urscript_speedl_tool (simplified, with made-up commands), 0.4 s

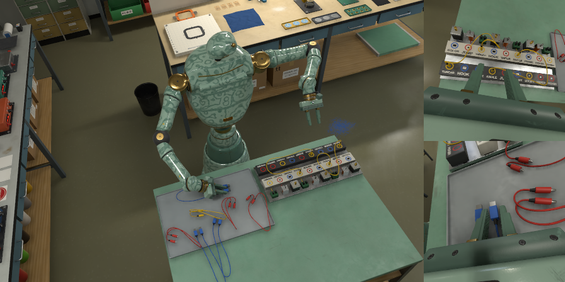R -82 1618 995, 82 56 12, 14 1 -99, 21. L 416 1398 1251, 14 71 -69, -98 -1 -21, 40. Base. Camera 1640, -7 77 64, 100 9 0

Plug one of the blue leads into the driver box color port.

right: speedl(in_tool([-0.009, 0.000, 0.009, 0.00, 0.00, 0.00]), a=5)
right: rq_move(206)
left: speedl(in_tool([0.000, 0.000, 0.000, 0.00, 0.00, 0.00]), a=5)
left: rq_move(163)
set_base([0.000, 0.000, 0.000])
